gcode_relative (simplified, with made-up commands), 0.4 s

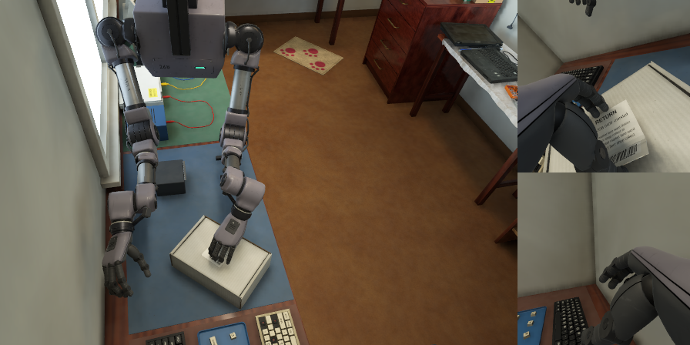R 784 -95 992, 58 47 -67, 81 -44 39, 69, tips 15 5 125, 24 89 126, 5 89 126, -15 89 121, -37 90 109. L 611 131 873, 1 -10 -100, -82 57 -6, 77, tips 16 6 121, 24 -86 126, 5 -86 126, -14 -86 122, -36 -87 109. Base. Camera 1270 128 1989, -66 10 -75, 7 100 7

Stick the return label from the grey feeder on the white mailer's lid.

T1 G91 G1 X0.0 Y0.0 Z0.0 A0.0 B0.0 C0.0 S69.5
T2 G91 G1 X1.0 Y-3.1 Z-9.8 A4.0 B6.7 C0.2 S95.7
T2 M100 (thumb) -0.2 11.1 -1.2
T2 M100 (index) 1.3 -14.0 -0.7
T2 M100 (middle) 0.0 -14.8 -0.7
T2 M100 (ring) -1.5 -13.6 0.1
T2 M100 (little) -2.7 -11.5 -4.7
